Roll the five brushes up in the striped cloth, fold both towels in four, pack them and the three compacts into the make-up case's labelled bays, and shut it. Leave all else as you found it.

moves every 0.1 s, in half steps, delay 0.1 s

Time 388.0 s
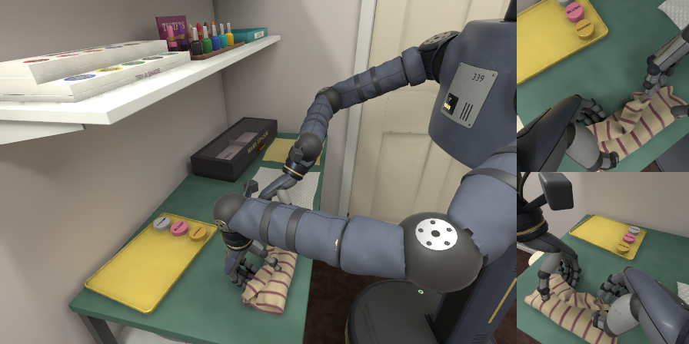C530 R504619389506585447403518519027t515526624i521567625m504568625r487568621l472570609e556567484 L496630362562579499573442465063t515492624i521415625m504415626r488414622l473412609e550566311

L520498494
L513492496501500499500
L506482497
L504478496503502500500
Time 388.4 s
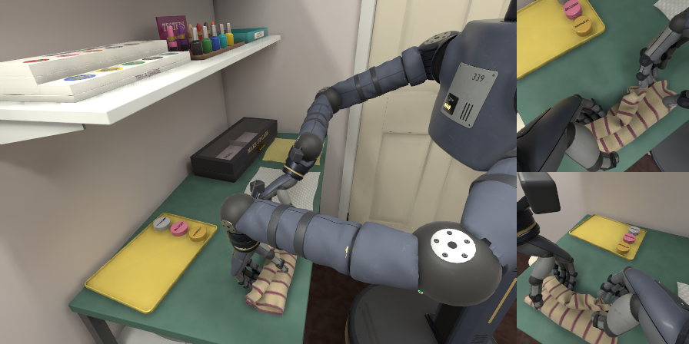C530 R504619389506585447403518519027t515526624i521567625m504568625r487568621l472570609e556567484 L499629361562578499573442465063t515492624i521415625m504415626r488414622l473412609e552566308

L504480496
L503488497501500499500
hold
hold
